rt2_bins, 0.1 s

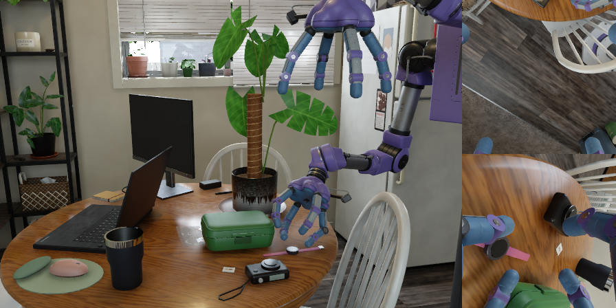R 631 -247 831, 72 26 -64, 67 -47 57, 83, tips 0 -52 178, 50 0 178, 0 50 179, -52 0 179. L 723 -45 1252, 0 -1 -100, -50 -86 0, 195, tips 0 110 179, 110 0 179, 0 -110 179, -110 0 179. Camera 1389 515 1299, -56 -80 -22, -81 58 -1

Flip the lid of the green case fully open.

0 134 130 133 120 136 122 146 128 128 128 128 128 128 128 128 128 128 128 128 128 128 128 128 128 128 0 128 128 128 128 128 128 128 128 128 128 128 128
